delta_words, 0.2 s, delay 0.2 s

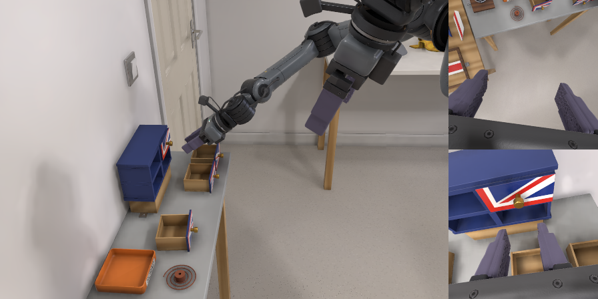R -145 664 1123, -81 59 9, 11 0 99, 40. L 145 274 554, -28 93 25, 54 -7 84, 94. Base. Camera 819, -3 52 85, 100 5 0

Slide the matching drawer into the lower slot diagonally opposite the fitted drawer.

R right 70 down 64 near 4 tipaway 0 B500500500
